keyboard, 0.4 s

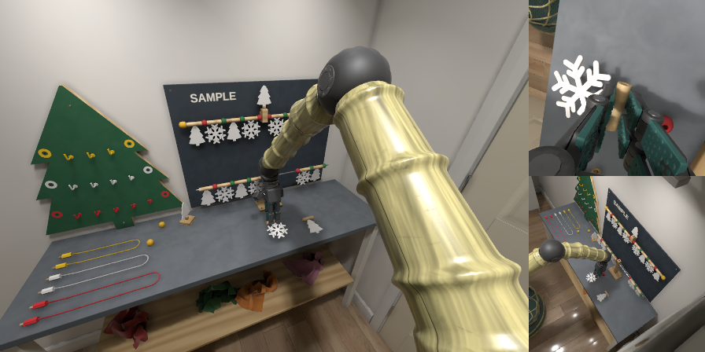R 37 593 663, 8 97 -22, -34 23 91, 15. Base. Head -6 30. Camera 653, 0 50 86, 100 0 0

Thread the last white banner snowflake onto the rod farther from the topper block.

> r10 x6
